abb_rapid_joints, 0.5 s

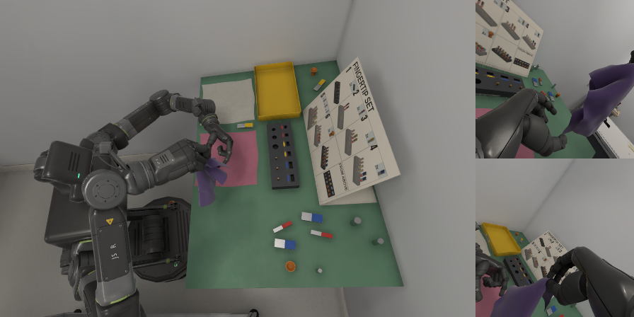R joints 145 35 -72 96 85 -79 45, 526 -65 347, 38 17 -91, 83 37 41, 0, tips 16 42 122, 23 56 124, 6 55 124, -10 42 56, -22 42 51. L joints 86 45 -54 99 124 -44 41, 539 30 148, -42 -88 -21, -90 43 0, 25, tips 15 -19 124, 15 -75 126, 6 -44 75, -10 -40 66, -21 -39 59. Torso joints 114. Base. Camera 641 -347 846, -4 46 -89, 97 -20 -14
T_ROB_R: MoveAbsJ [144.9,34.6,-72.4,95.7,84.8,-79.3,45.2], vmax, fine, tool0;
T_ROB_R: g_MoveTo 0.0;
T_ROB_R: Set_thumb [16.0,42.2,121.8];
T_ROB_R: Set_index [23.4,55.6,123.9];
T_ROB_R: Set_middle [6.3,55.5,123.9];
T_ROB_R: Set_ring [-10.5,42.4,56.1];
T_ROB_R: Set_little [-21.9,41.9,51.1];
T_ROB_L: MoveAbsJ [86.3,45.0,-54.2,99.4,124.2,-43.9,41.0], vmax, fine, tool0;
T_ROB_L: g_MoveTo 25.4;
T_ROB_L: Set_thumb [15.1,-18.9,124.4];
T_ROB_L: Set_index [15.1,-75.0,125.5];
T_ROB_L: Set_middle [6.1,-43.6,74.5];
T_ROB_L: Set_ring [-9.9,-39.9,66.1];
T_ROB_L: Set_little [-21.4,-38.6,59.2];
Set_torso [114.2];
Set_base [0.0,0.0,0.0];

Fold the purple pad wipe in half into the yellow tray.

T_ROB_R: Set_thumb [16.3,52.0,117.8];
T_ROB_R: Set_index [22.5,51.4,122.2];
T_ROB_R: Set_middle [5.5,50.8,122.0];
T_ROB_R: Set_ring [-10.2,42.3,56.2];
T_ROB_R: Set_little [-21.5,41.8,51.1];
T_ROB_L: MoveAbsJ [86.2,44.3,-55.1,100.3,122.8,-42.4,42.1], vmax, fine, tool0;
T_ROB_L: g_MoveTo 25.6;
T_ROB_L: Set_thumb [15.0,-18.9,124.3];
T_ROB_L: Set_middle [6.1,-43.7,74.7];
T_ROB_L: Set_ring [-10.0,-39.9,65.9];
T_ROB_L: Set_little [-21.0,-39.1,59.7];
